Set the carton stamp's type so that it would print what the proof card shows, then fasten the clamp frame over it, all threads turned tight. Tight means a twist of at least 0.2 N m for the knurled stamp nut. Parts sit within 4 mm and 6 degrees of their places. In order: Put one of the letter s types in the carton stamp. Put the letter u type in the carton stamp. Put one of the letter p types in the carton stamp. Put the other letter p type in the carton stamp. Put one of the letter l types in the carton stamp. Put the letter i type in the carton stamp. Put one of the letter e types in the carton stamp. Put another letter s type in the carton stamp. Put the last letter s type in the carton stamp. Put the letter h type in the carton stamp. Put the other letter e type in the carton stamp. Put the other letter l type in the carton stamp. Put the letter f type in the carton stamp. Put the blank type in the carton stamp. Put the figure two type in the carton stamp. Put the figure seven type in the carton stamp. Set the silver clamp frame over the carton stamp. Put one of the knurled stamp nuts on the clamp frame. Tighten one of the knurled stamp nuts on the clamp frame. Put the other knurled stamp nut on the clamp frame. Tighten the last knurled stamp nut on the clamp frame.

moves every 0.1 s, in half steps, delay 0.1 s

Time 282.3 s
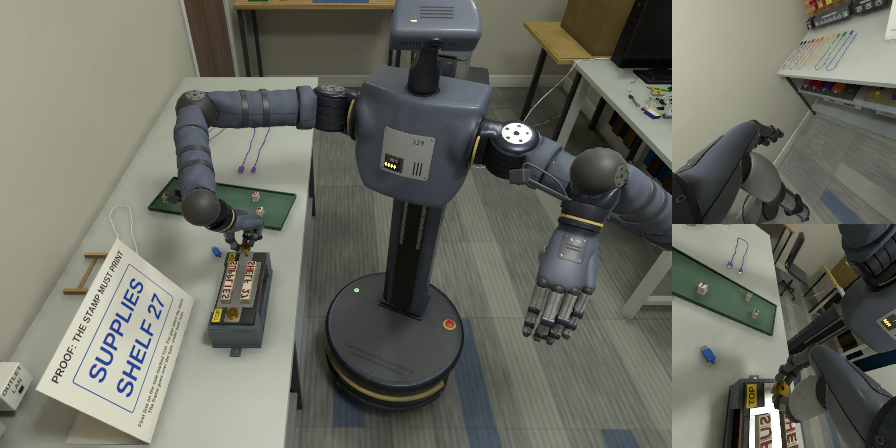C542 R443685441499600498553502585016t515532624i524562625m506564624r490543556l478542551e418624493 L579642363500600500545500589096t515512623i521394624m504394625r488393622l472396602e655638403

hold
R496504498501500492500m499490496
R492510499501500486500
R494512501
R498512500
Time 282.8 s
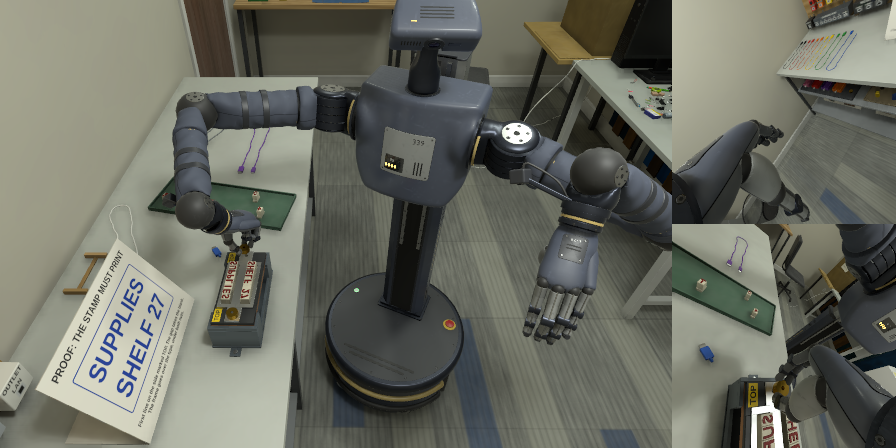C542 R443686441505600499553499585016t515532624i524562625m506564624r490543556l478542551e417625493 L579642363500600500545500589096t515512623i521394624m504394625r488393622l472396602e655638403

R500510500t501517494
R500510500e502496496
R500510500
R500508500
hold
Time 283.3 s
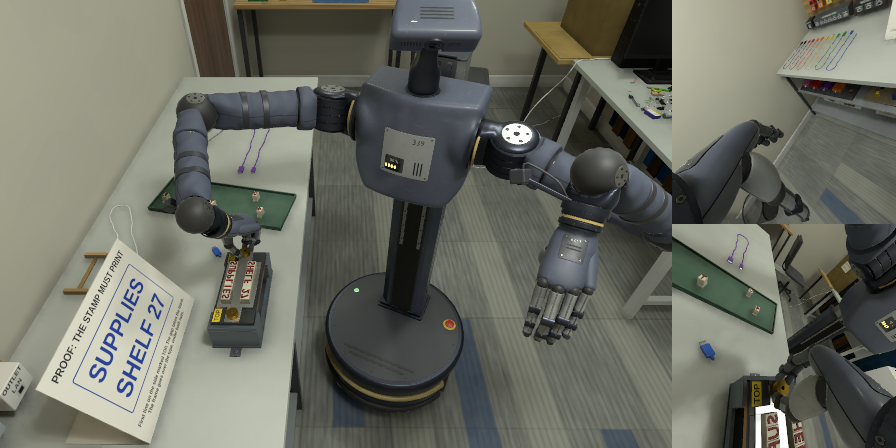C542 R443689441505600499553499585015t515533623i524562625m506564624r490543556l478542551e417625493 L579642363500600500545500589096t515512623i521394624m504394625r488393622l472396602e655638403

R500502500
hold
hold
R502500500501516506500
R504500500501536512500
R504500500501558508500
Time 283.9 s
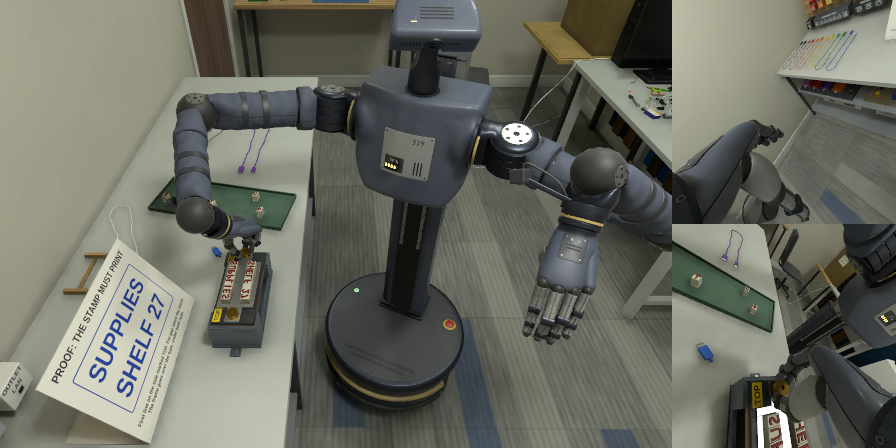C542 R443689441502600499560500580015t515533623i524562625m506564625r490543556l478542551e417626493 L579642363500600500545500589096t515512623i521394624m504394625r488393622l472396602e655638403

R502500500500576502500e490502547
R502500500500592500500
R502500500498604500500t500515495
R502500500498608500500t500518494i499493498m500489496e495508593
R502500498500610500500t500516494m500490496
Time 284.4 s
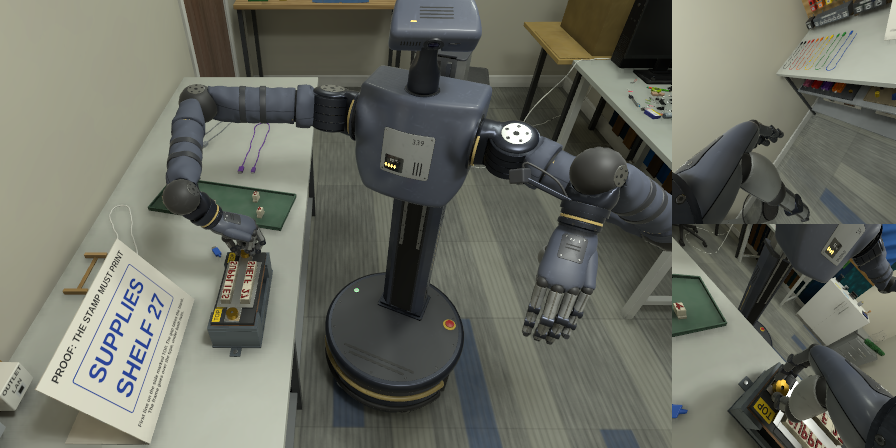C542 R443689442498600500599502514016t516533623i524562625m506564624r490543556l478542551e415627508 L579642363500600500545500589096t515512623i521394624m504394625r488393622l472396602e655638403

R500500498500610500500
R500500498498610500500t499515495i499495499m499491497
R500500496498604498500
R498500496498596498500t500519493i498493498m499489496
R498500496500588500500t500521492i498492497m500488495
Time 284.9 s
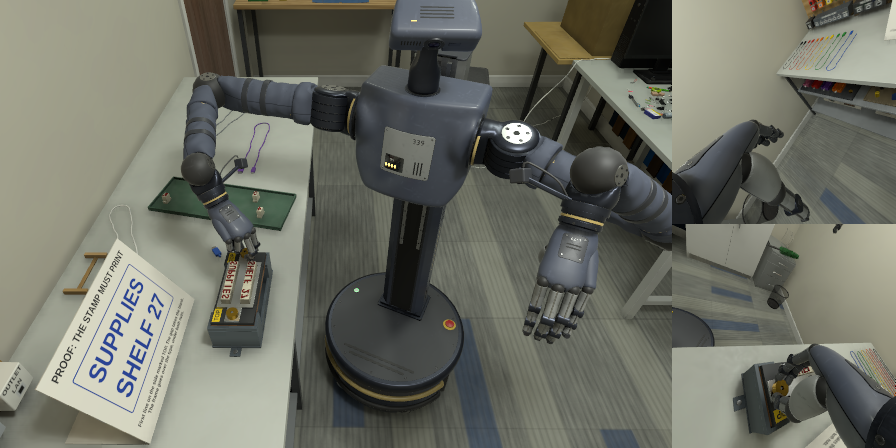C542 R444689442499600502566502425016t516532624i524562625m506564624r490543556l478542551e417631533 L579641363500600500545500589096t515512623i521394624m504394625r488393622l472396602e655638403

R500500496500584500500t500522492
R500500496500576500500t500521492
R498500496500566500500m499490496
R498498496500544500500t501520493i499494498
R498498496500520500500
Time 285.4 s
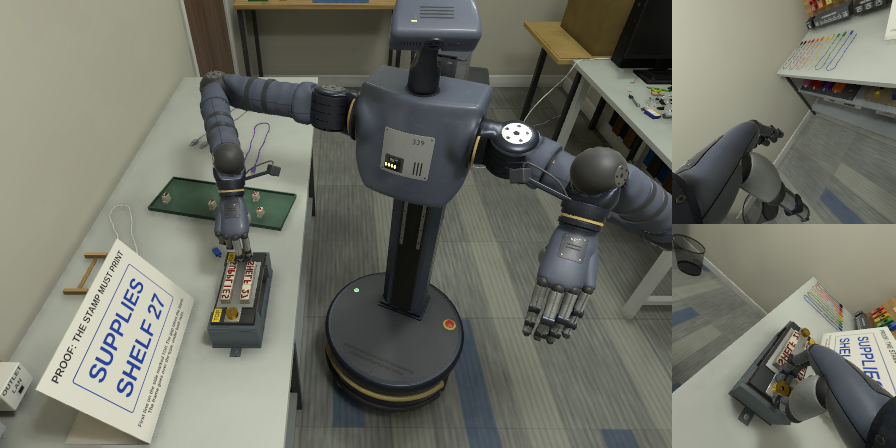C542 R444689441500600502504502400015t515532624i524561624m507564624r490543556l478542551e419633541 L579642363500600500545500589096t515512623i521394624m504394625r488393622l472396602e655638403

Ri499495498
Rt501519493m499491496
R500500500500500500500
Ri499495499
hold
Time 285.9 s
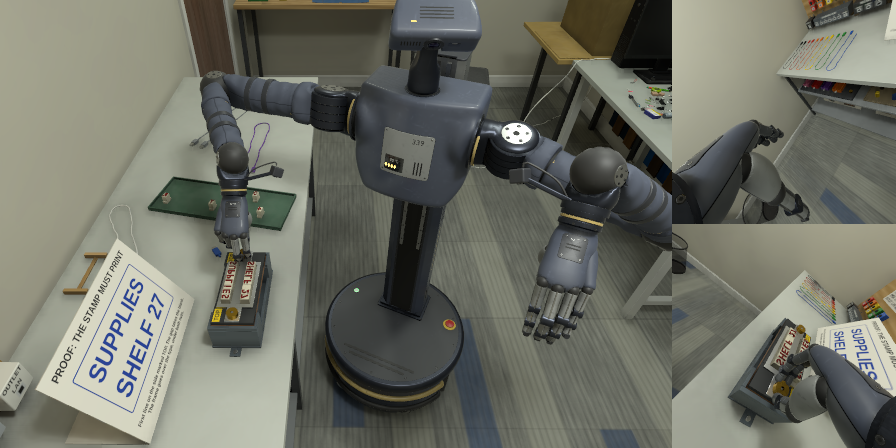C542 R444689441501600501499501400015t515532624i524561624m506564624r490543556l478542551e419633541 L579642363500600500545500589096t515512623i521394624m504394625r488393622l472396602e655638403

hold
hold
R500500500500500500500
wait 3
R498500498502484502500t501511497i499497499m500494498
R498500496502468502500t500502500i500499500m500499500
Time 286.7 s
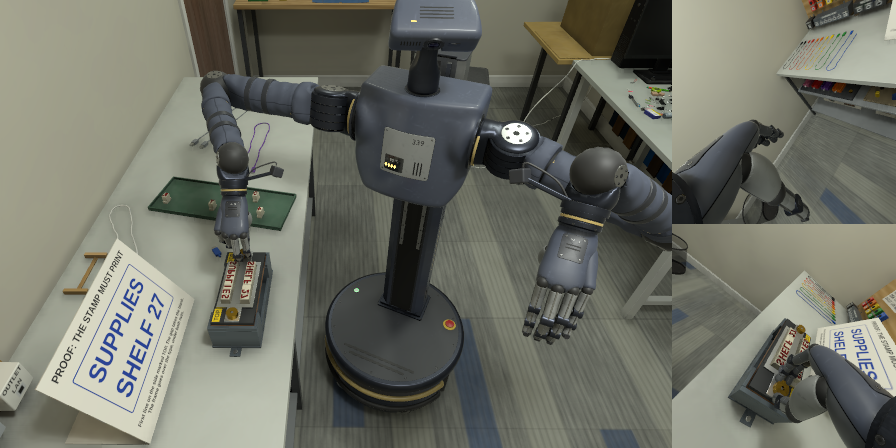C542 R444689441501600501499501400015t515532624i524561625m506564624r490543556l478542551e419633542 L579642363500600500545500589096t515512623i521394624m504394625r488393622l472396602e655638403

R498500498500450502500t499499500i500501500m500501500
R498500498500436502500t499498499i500503500m500503500
R498500498500422500500t499498499i500503500m500504500
R498500500500414500500m500502500
R500500500500404500500m500499500
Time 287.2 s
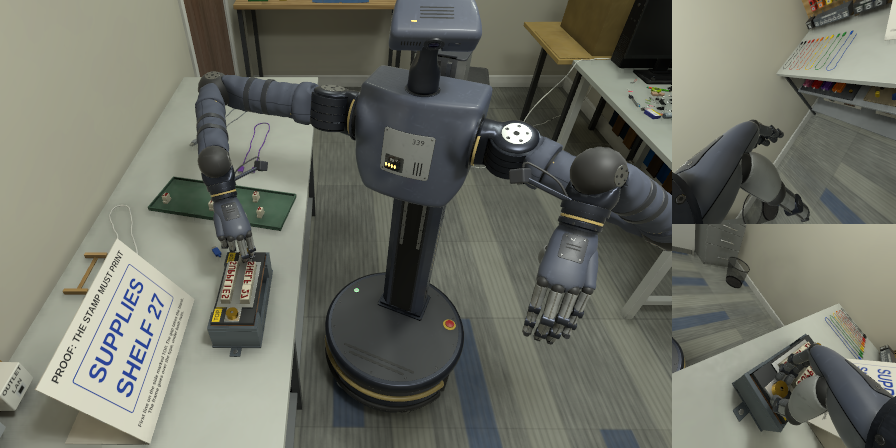C542 R444689441499600501546502411022t515528624i524564625m506566624r490543556l478542551e418633538 L579642363500600500545500589096t515512623i521394624m504394625r488393622l472396602e655638403

R502502500502396500500e483486421
R500502500502390500500t500499500i500501500r500500501l500500501
R500500500500386500500r500499501l500499501e490482396
R502500500502386500500m500501500r500499502l500499501
R500498500502386500500t500499501i500501500r500498503l500500501
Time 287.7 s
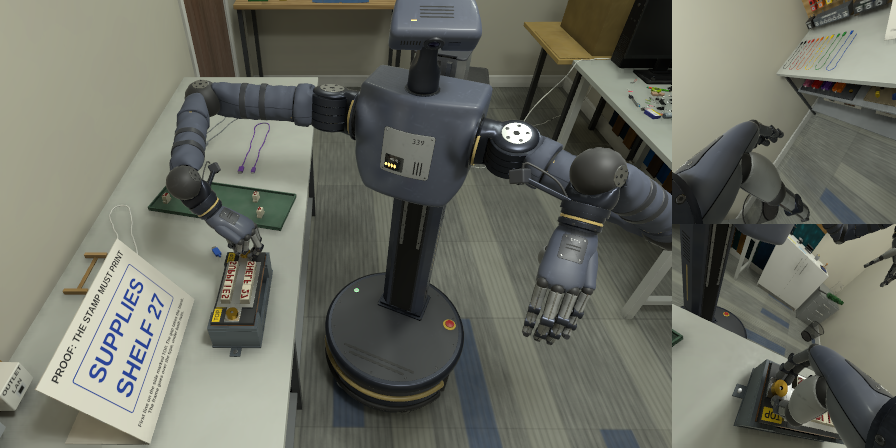C542 R443689441498600499599502487023t515527623i524566625m506565624r490542557l478542551e415630518 L579642363500600500545500589096t515512623i521394624m504394625r488393622l472396602e655638403

R500500500502392500500i500501500m500502501r500499506l501498505
R500500500500400502500i500501500r500499505e511492421
R500500500500412502500i500501500l500499502
R498500502502428502500r500500502l500500502
R498500502502454502500r500500502
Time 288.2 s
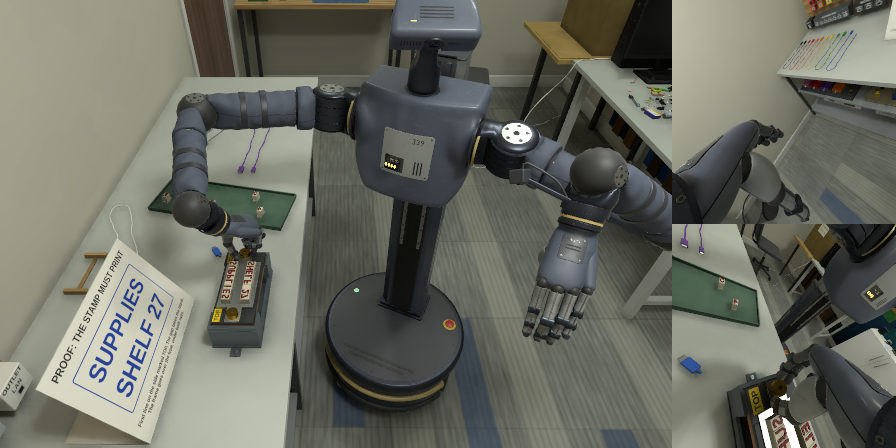C542 R444689441499600498569502572026t515526624i524567625m506567625r490540563l478539556e416628496 L579642363500600500545500589096t515512623i521394624m504394625r488393622l472396602e655638403

R500500500m501500500r500500502l501499502
Rr500500502l501500502
R500500502500500500500
hold
R500500500
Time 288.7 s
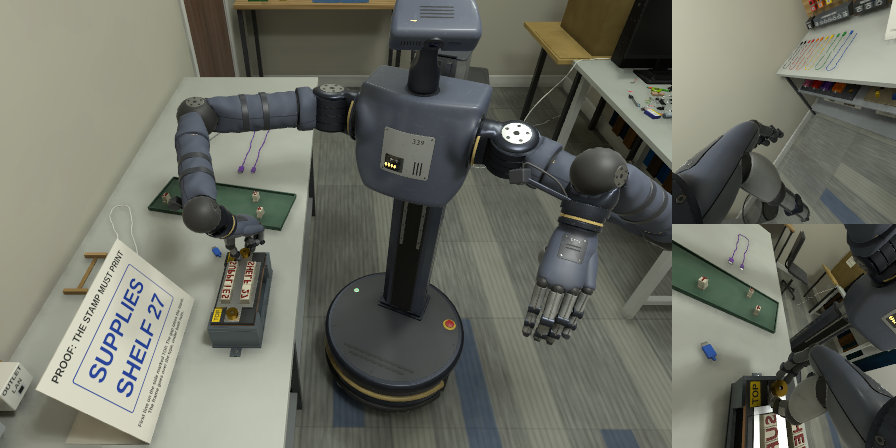C542 R443689441499600498553502585026t515526624i524567625m507567625r490540566l479539559e417628493 L579642363500600500545500589096t515512623i521394624m504394625r488393622l472396602e655638403

hold
Rt500505500i500495500m500495500
R500500500500504500500
R500500502500510500500t500505500i500495500m500495500e500492502
R500500502500520500500t501506498i499498499m499497498
R500500500500532500500t502518494i499494497m499493496r500500497l500500498
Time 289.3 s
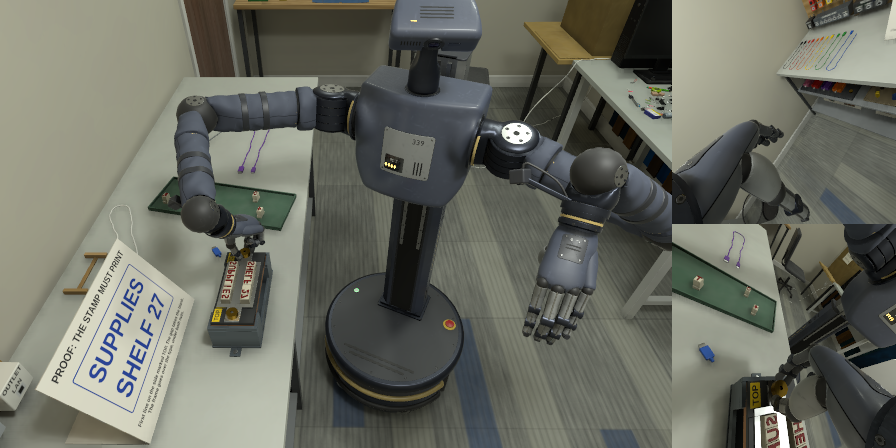C542 R443689441499600498557502582019t515529625i524563625m507564626r490540566l479539559e417627493 L579642363500600500545500589096t515512623i521394624m504394625r488393622l472396602e655638403

R500500500500554500500t503526490i498490496m499489494
R500498502500576500500t503523492r500500497l501500497
R500498502500594500500t503525490i498489496m500488495r500500497e489506573
R500498502500604500500t503526489i498488496m500487495r500500497l501501498
R500498502500608500500t503527489i498487496m499486494r500500497l500500498
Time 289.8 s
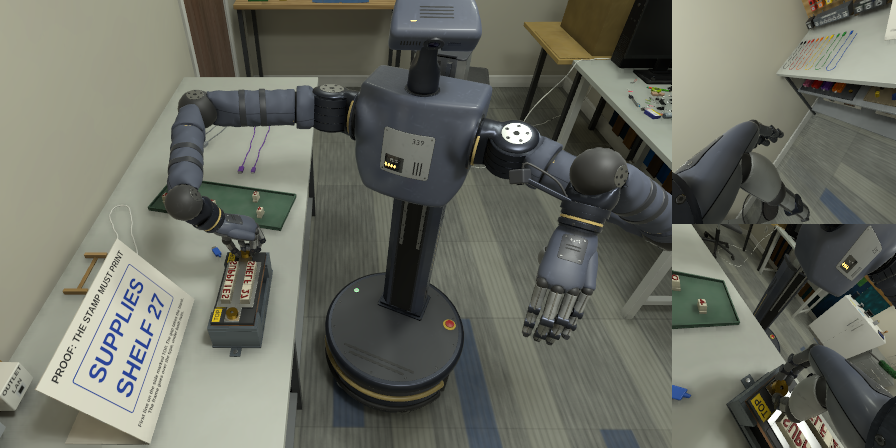C542 R443689441498600500595502531016t515532624i523562624m506563625r490540562l479539556e415629504 L579642363500600500545500589096t515512623i521394624m504394625r488393622l472396602e655638403

R500498502498608498500t503526490i498488496m499486494r500500497l500500498
R500498500498610500500t503524490l500500498e509504600
R500498500498608500500t503523491i499489496m500488495r500501497l500501498
R502498500498602500500t503521493i499490497m500489496
R502498500498596500500t502519493i499491497l500501499
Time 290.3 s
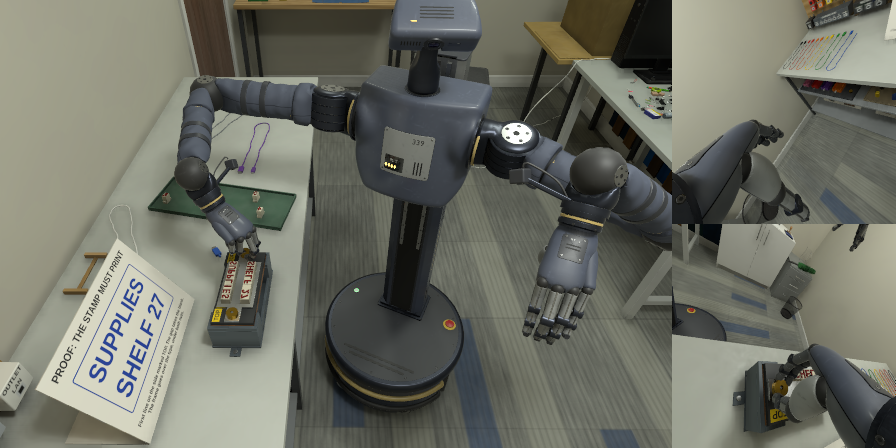C542 R443689441498600501578502437016t515532624i524562625m506563625r490541558l479540552e416631529 L579642363500600500545500589096t515512623i521394624m504394625r488393622l472396602e655638403

R502498500500590500500t502518494i498492498m499490496r499501499l500501499
R502498500500584498500t502517494i498493498
R502498500500576498500t502516495r500501499l500501499
R500498500500566500500m500491497r500502499
R500498498500542500500
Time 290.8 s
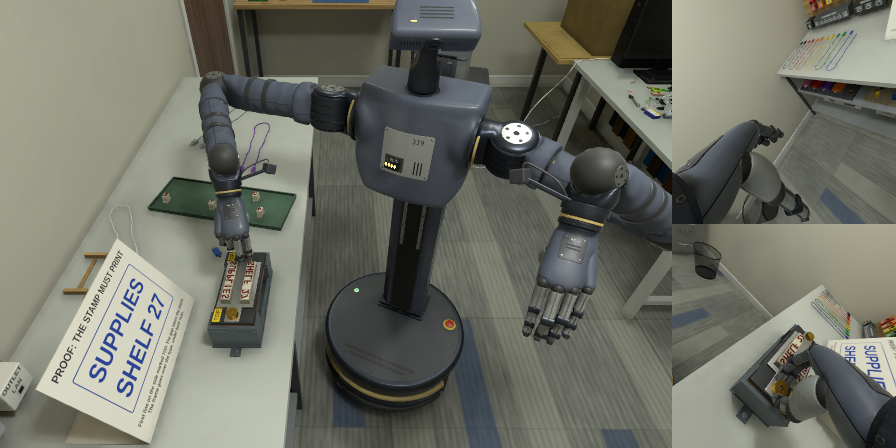C542 R444689441500600502513502401016t514532624i523562625m505563625r490542556l478542551e419633541 L579642363500600500545500589096t515512623i521394624m504394625r488393622l472396602e655638403

hold
R500498500500504500500
hold
hold
hold
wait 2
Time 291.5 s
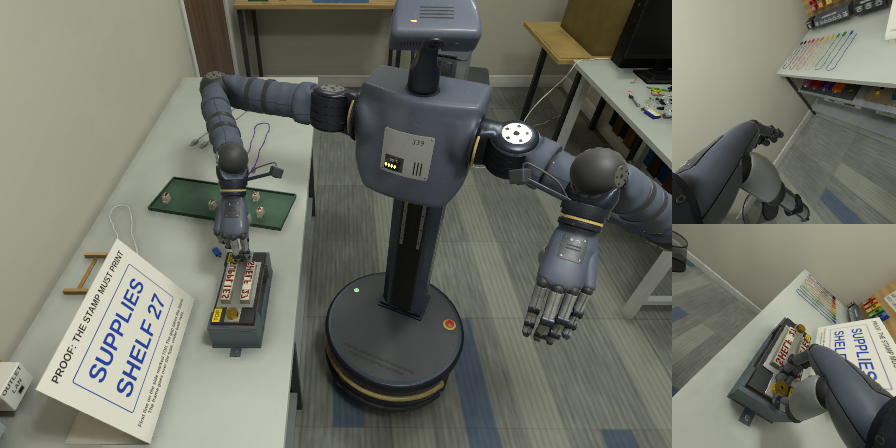C542 R444689441500600502500502400016t514531624i523562625m506563625r490543556l478542551e419633541 L579642363500600500545500589096t515512623i521394624m504394625r488393622l472396602e655638403

R500498502
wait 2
R500496500500484500500t502513496i499495498m500493497
R500496500500468500500t501506499i500498500m500497499
R500498500500450500500t499500500i500501500m500501500
R500498502500436500500t499498500i500501500m500502500
R500498502500424500500t499497500i500502500m500503500
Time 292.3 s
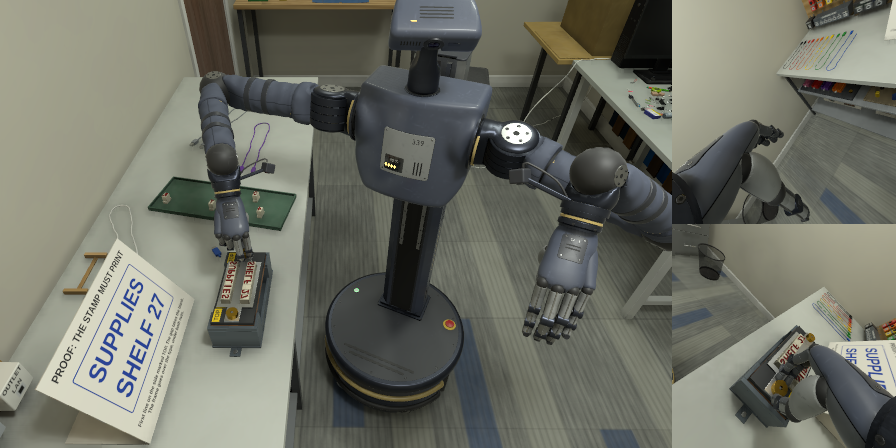C542 R444689441500600502527502404019t515530624i523564625m506564626r490543556l478542551e419633541 L579642363500600500545500589096t515512623i521394624m504394625r488393622l472396602e655638403

R500500500500416500500i500502500m500503500e488486459 Le500500498
R500502500500406500500
R498500498498394500500
R500500498498388500500t500499500r500499502l500499501
R500500500500388500500i500501500r500498506l501498505e490484398
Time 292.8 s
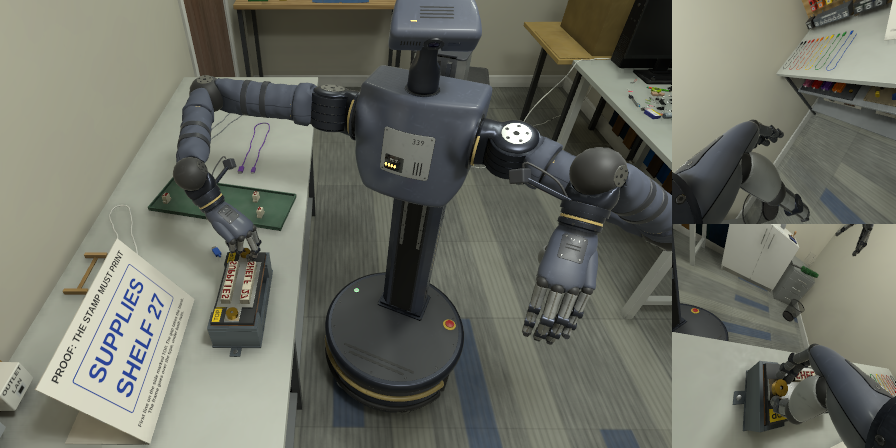C542 R443689442498600501590502457025t515527624i523566625m506568626r490543556l478542551e416631529 L579642363500600500545500589096t515512623i521394624m504394625r488393622l472396602e655638403

R500500500500386500500t500499500r500498504l500498504
R500498500500386502500r500498506l501499506
R502500500502392502500r500499505
R500502500502400502500l501499504e510490419
R498502500500414502500r500500502l500500502
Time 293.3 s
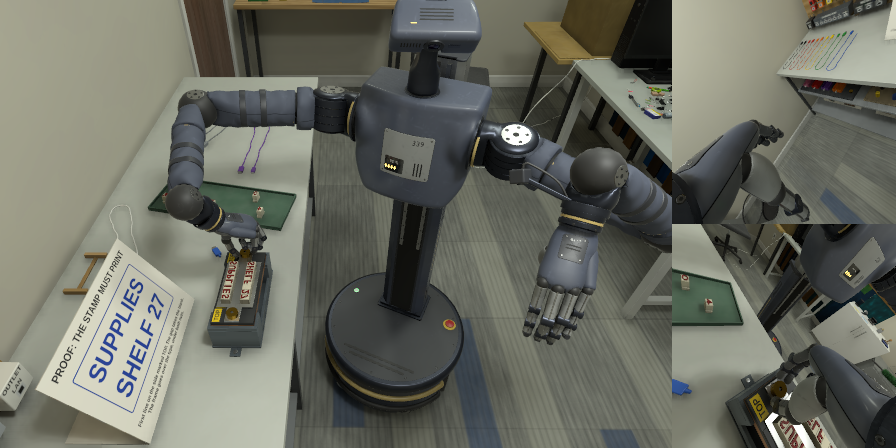C542 R444689441499600499584501554026t515526624i523567625m506568626r490540564l479539558e415628503 L579642363500600500545500589096t515512623i521394624m504394625r488393622l472396602e654639403

R500502500500430502500l500500501
R500502502500454502500r500500501
R500500500500480502500
hold
hold
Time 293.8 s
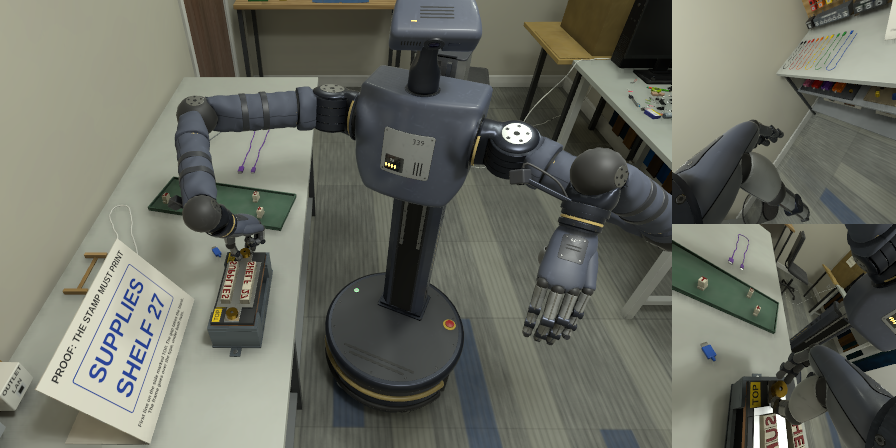C542 R443689441499600498553502585026t515526624i523567625m506568626r490540566l479539560e417627493 L579642363500600500545500589096t515512623i521394624m504394625r488393622l472396602e655638403

Rt500501500m500499500
R500500500500502500500t500505500i500495500m500495500
R500502500500508500500
R498502500500518500500t500504500i500495500m500495500
R498500502500532500500t501507498i500499499m500497498r500500499l500500499e496498518
R500500502500554500500t502515495i499495498m500494496r500500497l500500497
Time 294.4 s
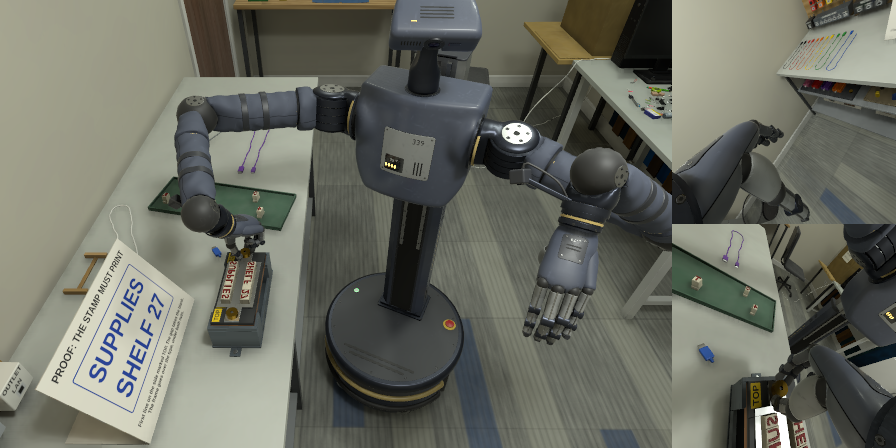C542 R443689441499600498558502581019t514529625i524563626m506564626r490540566l479539560e417628494 L579642363500600500545500589096t515512623i521394624m504394625r488393622l472396602e655638403

R500500500500574500500t503518494i499494498m500492496l501500497
R500498502500590498500t502515495i499495498r500500497e490504567
R500498502500602498500t502518493i499492497m500490496r500500497l501501498
R500498502500608500500t503521492i498491497m499488495l501500498
R500498502498610500500t503523491i498490496m499487494r500500497l500500498e501506600
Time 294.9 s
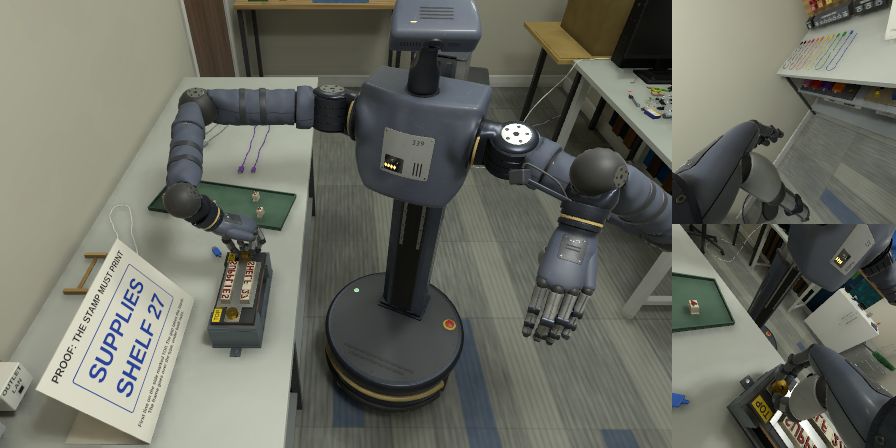C542 R443689441498600500597502524016t515532624i524562624m506564625r490540562l479540556e415629508 L579642363500600500545500589096t515512623i521394624m504394625r488393622l472396602e655638403

R500498500498610500500t503525490i498488496m499485494l500500498
R500498500498610500500r500501497l500500498
R502498500498604500500m500486494l500501498
R502498500498596500500t503523492i498489497m500487495r500501498l500501498
R500498500500590498500t502522492i498490497m500488495
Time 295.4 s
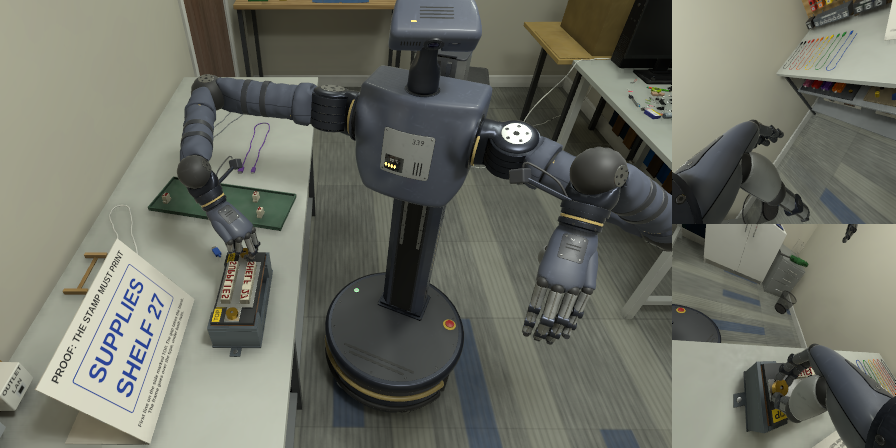C542 R443689442498600502573503432015t515532623i524562624m505563625r490541558l479540553e417632533 L579642363500600500545500589096t515512623i521394624m504394625r488393622l472396602e655638403

R500498500500584498500t502520493i499491497m500489496r499501499l500501499
R500498500500576500500t502518494i499492497m501490496
R500498500500566500500t502516494r500501499
R500498498498546500500t502515495i498493498m500491496r500501499
Rt501514495i499494498
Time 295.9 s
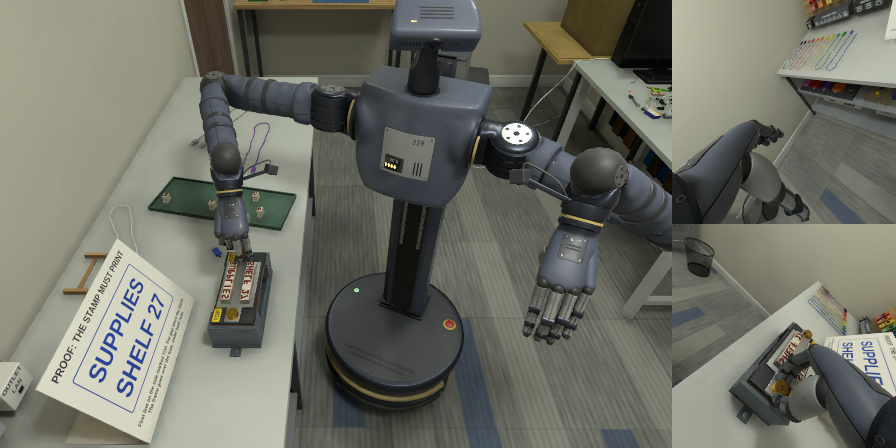C542 R444689441500600502509502400016t515532624i524562625m506564625r490542557l478541551e419634541 L579642363500600500545500589096t515512623i521394624m504394625r488393622l472396602e655638403

R500498500500504500500t501511497i499496499m500493497r500501499
Rt501512496
Rt501512497
R500498500500490500500t500506499i500498500m499497499
R500498500500474500500t500500499i501500500m499500500
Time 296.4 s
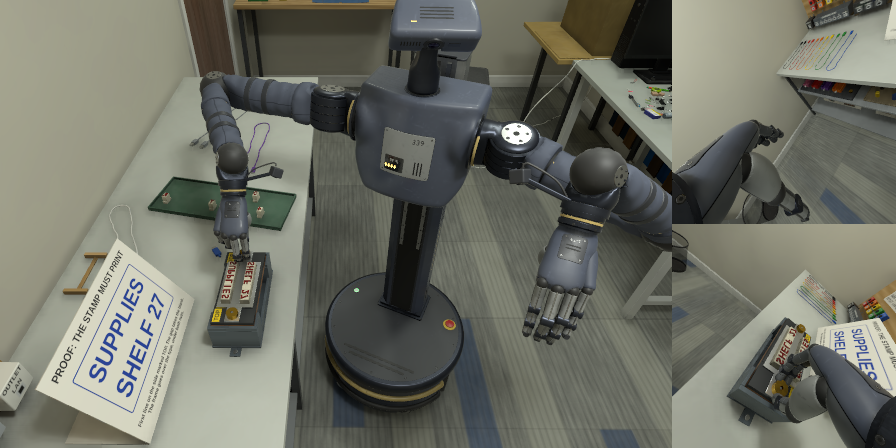C542 R444689441500600501500501400017t515531624i524562625m507564625r490543556l478542551e419634541 L579642363500600500545500589096t515512623i521394624m504394625r488393622l472396602e655638403

R500498500500456500500t500499500i500502500m500502500
R498500500500440500500t500498500i500503500m500503500
R498500502500426500500t499498500
R500500500500418500500e488486463 Le500500498
R500500500500410500500
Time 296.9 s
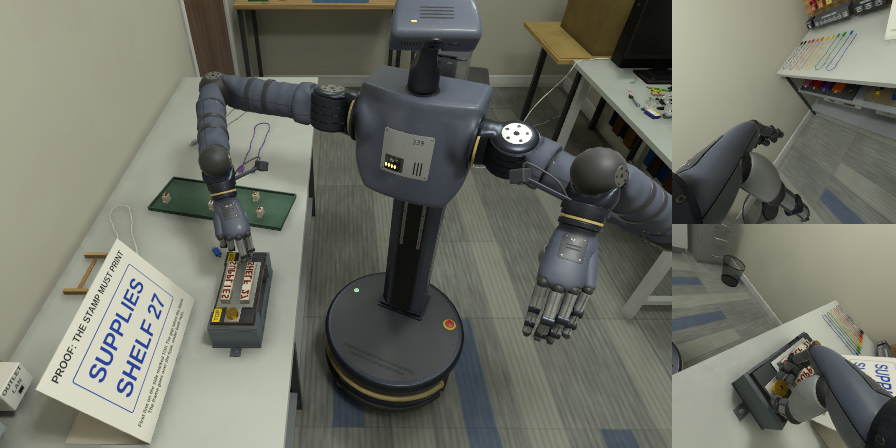C542 R444689442499600502543502410023t515528624i524566625m506567625r490543556l478542551e419633539 L579642363500600500545500589096t515512623i521394624m504394625r488393622l472396602e655638403

R500500500500398502500
R500502500500390500500t500499500r500500503l500500502
R500500498500388500500i500501500r500499504l500499503e488482399
R500500498500386500500r500498507l501497504
R500500500500386502500r500499504l501498505
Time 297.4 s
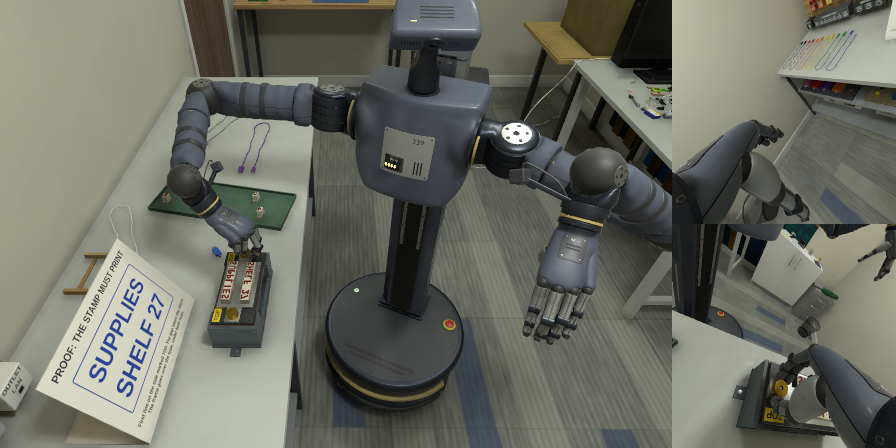C542 R443689442498600500598502480024t515527624i524566625m506567625r490543558l478541553e415629520 L579642363500600500545500589096t515512623i521394624m504394625r488393622l472396602e655638403

R502502502502390502500i500501500r500501503l500500503e505494407
R500500500502396502500m501501500r500500502l500500503
R498500500500408502500e512492431
R498502500500424502500r500499502
R500500500502446502500l500500501
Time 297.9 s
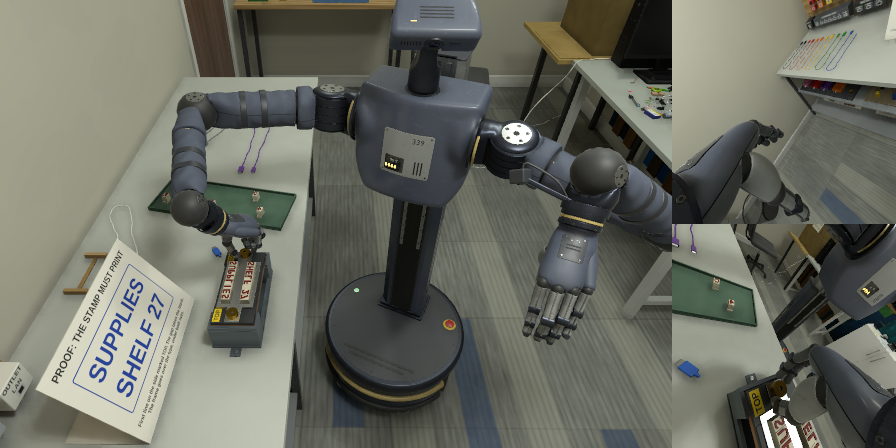C542 R443689441499600498572502569026t515527624i524567625m506568625r490541564l478539558e416627497 L579642363500600500545500589096t515512623i521394624m504394625r488393622l472396602e655638403

R500502502502472502500
Rr500499501
hold
R500500500
hold
hold
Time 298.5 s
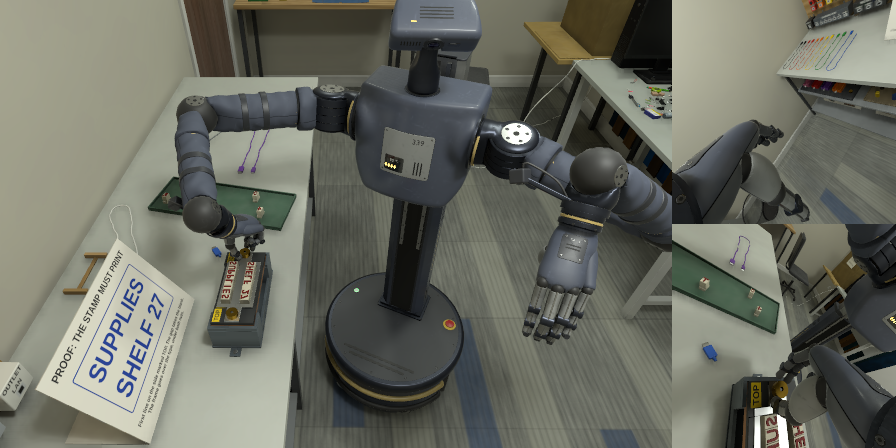C542 R443689441499600499552502585026t515527624i524567625m507568625r490540566l478539559e417627493 L579642363500600500545500589096t515512623i521394624m504394625r488393622l472396602e654638403

hold
R500500498
hold
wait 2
R500500500500504500500t500504500i500495500m500495500
R500500500500508500500
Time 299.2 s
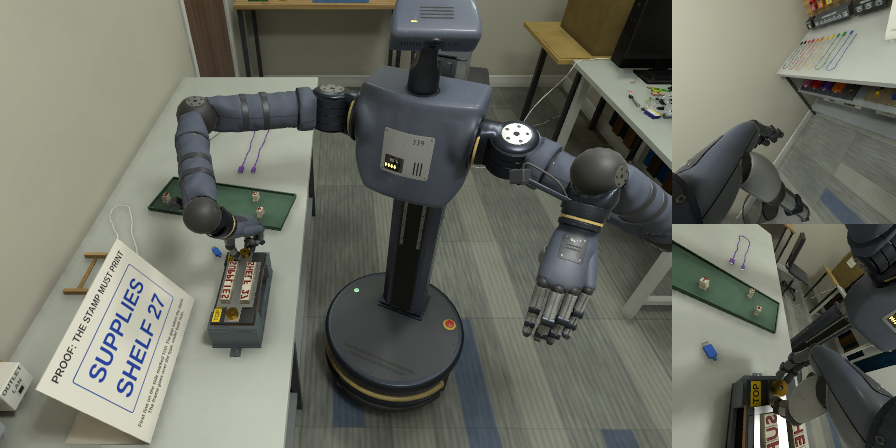C542 R443689441499600499552502585026t515527624i524567625m507568625r490540566l478539559e417627492 L579642363500600500545500589096t515512623i521394624m504394625r488393622l472396602e654638403

R500500500500518500500i499495500m500495500e499494508
R500500500500532500500t501504499m499497499
R500500500500554500500t502517494i498492497m499491496r500501498l501500498
R500500500498574498500t504529489i498486495m499486493r500500497
R500500500498592498500t502521493i499490496m500489495r500500497l501501497e489504571
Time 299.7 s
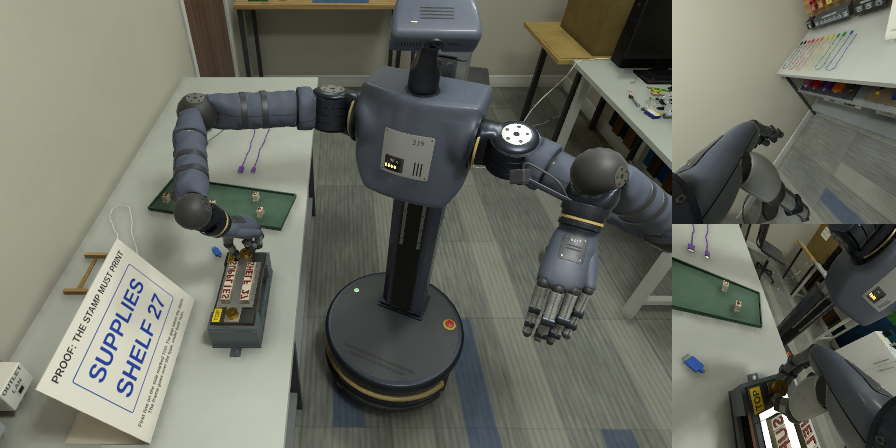C542 R443689441498600499577502564017t515531623i524563625m506563625r490541565l479539558e416627496 L579642363500600500545500589096t515512623i521394624m504394625r488393622l472396602e654638403

R500498502500602500500t502517495i499491497m500491496r500500497
R500498502500608500500t502517494m499490496r500500497l501500498
R500498500500610500500t503519493i498491497r500500497l500500498
R500498500498610500500t503520493m499489496r500500497l500500498
R500498500498608500500t502513496i498494498m500492497l500500498e513508597
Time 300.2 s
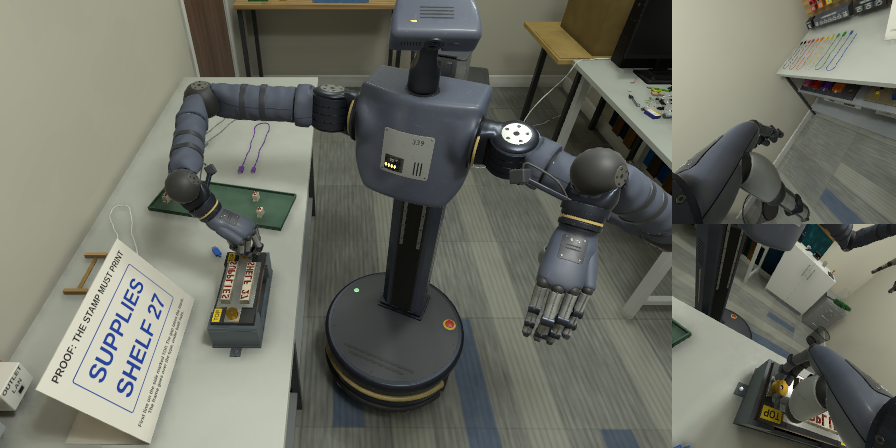C542 R443690441498600501596503474016t515532624i524562625m506563625r491540560l479540555e415630518 L579642363500600500545500589096t515512623i521394624m504394625r488393622l472396602e654638403

R502498500498602498500t501514496i498493498r500501497l500501498
R502498498500596498500l500501498
R502498498500590498500t502517494i499492497m500491496r499501498
R500498498498584500500t502519493i499491497m500490496r499501499l500501499
R500498498498576500500
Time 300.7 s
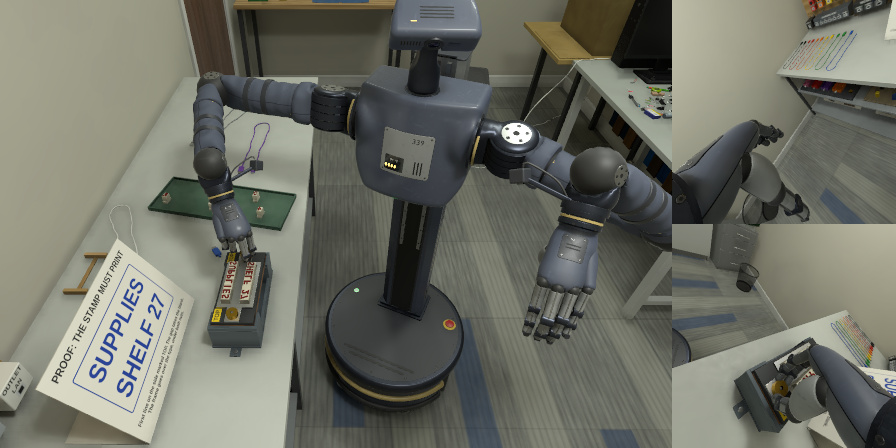C542 R444689441499600502540502408016t514531624i524562625m506563625r490541557l479541552e418632538 L579642363500600500545500589096t515512623i521394624m504394625r488393622l472396602e654638403

R500498498500568500500r500502499
R500498498500546500500
hold
R500498498500504500500
hold
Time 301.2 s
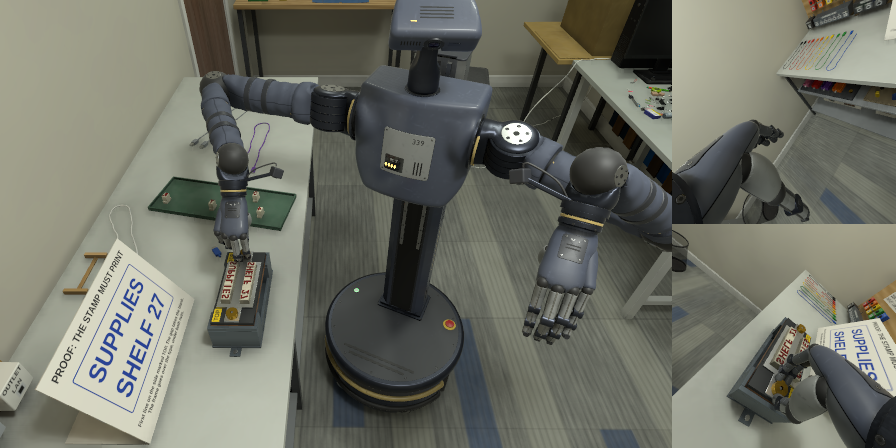C542 R444689441500600501500501400016t514531624i524561625m507563625r490543556l478542551e419633541 L579642363500600500545500589096t515512623i521394624m504394625r488393622l472396602e654638403

Rt503517494i498493498m499491496
R500498498500490500500t501508498i499497499m500496498
R500498498500474500500t500499500i500501500m500501500
R500498500500456500500t500499500i501502500m500502500
R500498500502440500500t499498500i500503500m500503500
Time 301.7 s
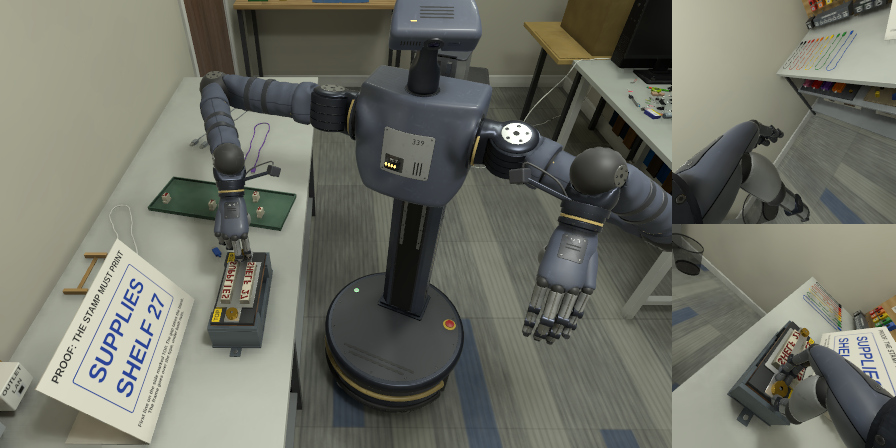C542 R444689441500600501512501401020t515529624i524562625m507564625r490543556l478542551e419633541 L579642363500600500545500589096t515512623i521394624m504394625r488393622l472396602e654638403

R498500500502426500500i500502500m500503500
R498502500500418500500e489486465 Le500500498
R498502500500412500500i500501500r500499501l500499501
R500502500500402500500
R502502500500392500500
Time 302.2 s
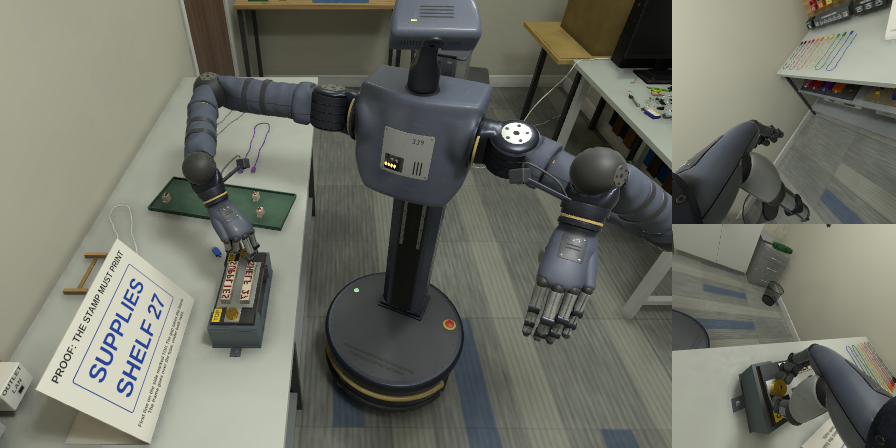C542 R443689441498600501575502434024t514527624i524565625m507567625r490542556l478541552e417631534 L579642363500600500545500589096t515512623i521394624m504394625r488393622l472396602e654638403

R500500498500388500500t501499500i500501500r500498503l501498502e489482401
R500500498500386500500r500499506l501499505
R500498500500386502500i500502500
R500500502500390502500r500499503l500500503e507488401
R498502500502396502500r500499503l500500502
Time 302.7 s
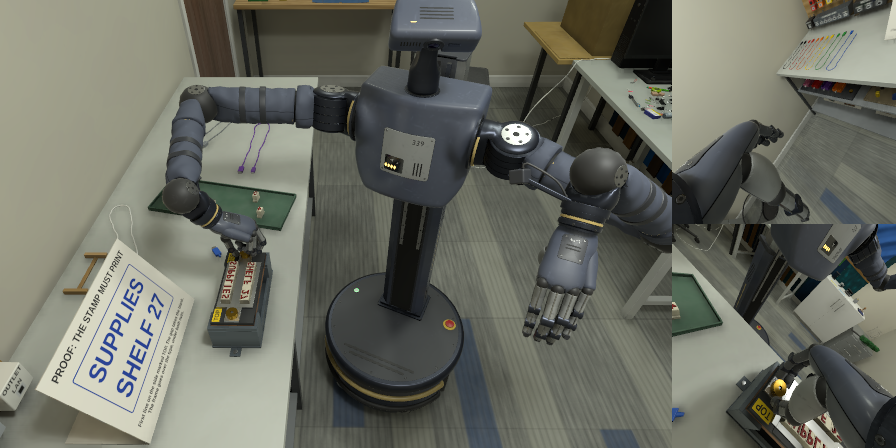C542 R444689441499600499595502530026t515527624i524567625m507567625r490541562l479539557e415628509 L579642363500600500545500589096t515512623i521394624m504394625r488393622l472396602e654639403

R498500500502406502500r500500502l500500502
R500502500500422502500r500500502
R498500500500444502500r500500502l500500501
R498500502500470502500
hold
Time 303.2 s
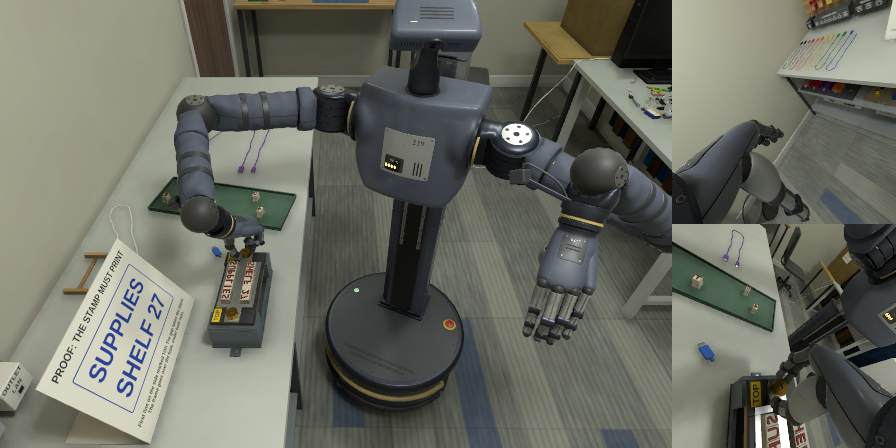C542 R443689441500600498554502584026t515527624i524568625m507567625r490540566l478539559e417627493 L579642363500600500545500589096t515512623i521394624m504394625r488393622l472396602e654639403

hold
R500500500
Rt500504500i500496500m500496500
R500500500500504500500
R500502502500512500500i500496500m500495500e499496506
R500502502500522500500t501500500i499500500m500499500
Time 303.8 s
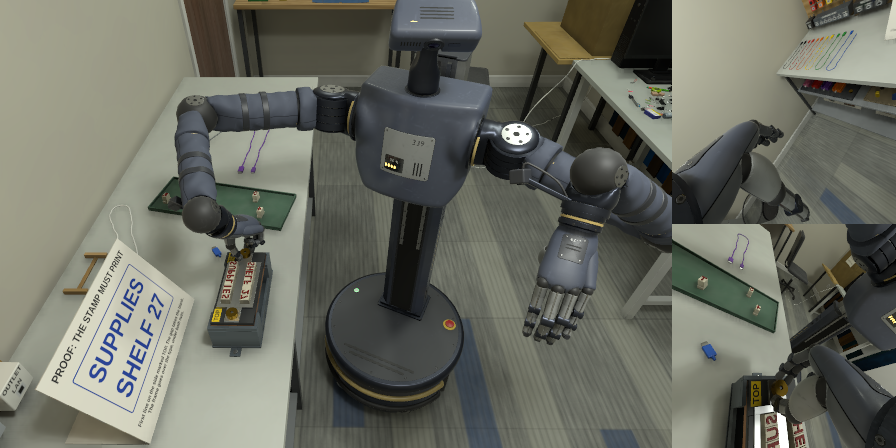C542 R443689441499600498554502584020t515529624i524564625m507564625r490540566l478539559e417627493 L579642363500600500545500589096t515512623i521394624m504394625r488393622l472396602e654639403

R500500502500536500500t502515495i498494498m499493497r500500498l501500499
R500500500500556500500t504528489i498488496m499487494r500500497l501500497
R500500500500576500500t503526490r500500497e491502551
R500498502500594498500t502523492i499490497r500500497l501500497
R500498502500604498500t502521493r500500497
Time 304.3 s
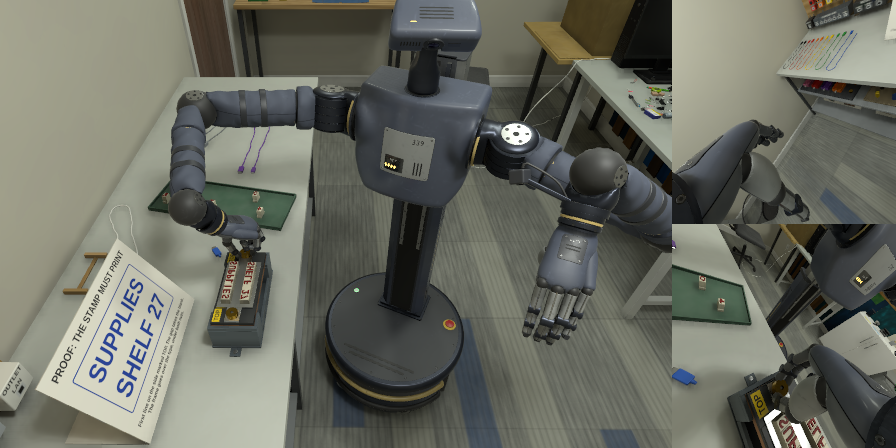C542 R443690441498600499588502548016t515532623i524562624m506563625r490540563l479539556e416627500 L579642363500600500545500589096t515512623i521394624m504394625r488393622l472396602e654639403

R500498502500608500500t502523492i498490497r500500497l500500498e495510599
R502498500498610500500t503524491r500500497l500500498
R500498500498610500500
R500498500498608500500t502523491r500501497l500501498
R500498500500602500500t502520493i499491497m499489495
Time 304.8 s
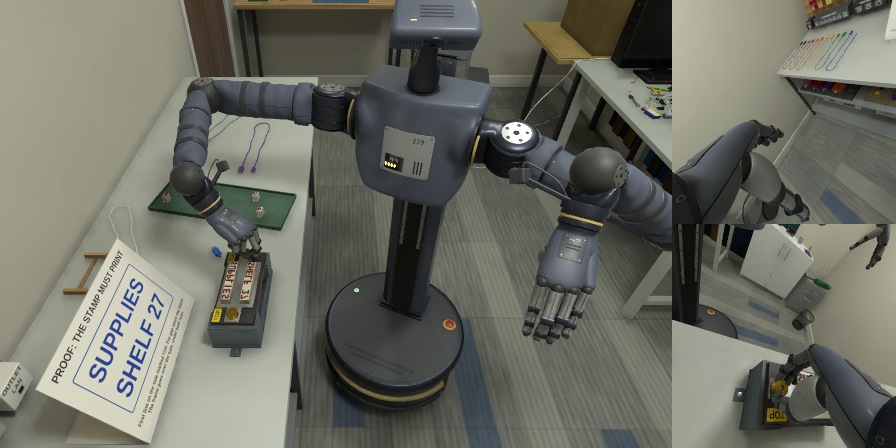C542 R443690442498600501588502452016t515532623i523562625m506563625r491540559l479540553e415630525 L579642363500600500545500589096t515512623i521394624m504394625r488393622l472396602e655638403

R502498500500596500500
R502498500498588498500t502519493r499501499l500501499
R502498500498582498500t501517495i499493498m500491497
R502498500500574500500t501517494m500490496r499501499l500501499
R500498498500564500500t502518494i499492498r500502499
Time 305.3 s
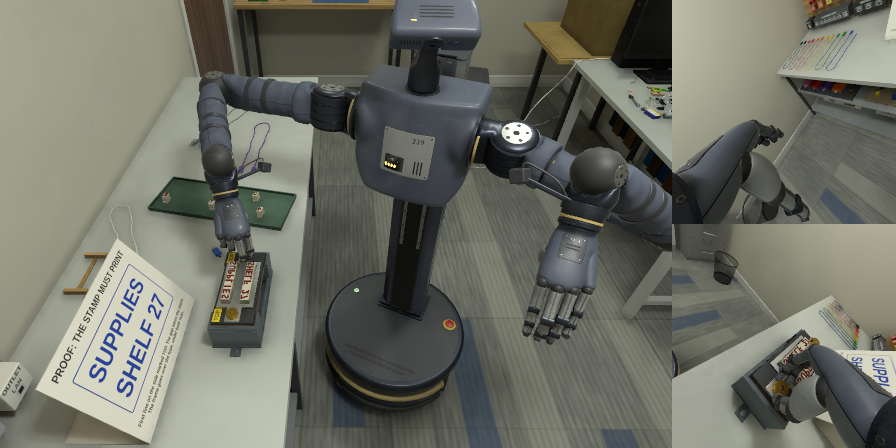C542 R444690442500600502524502403016t515532624i524562625m506564625r490541557l478541551e419633541 L579642363500600500545500589096t515512623i521394624m504394625r488393622l472396602e655638403

R500498498500540500500
R500498500500516500500
Rt501512496i499496498m500493497
Rt501510497
hold
Rt501513497m500492497
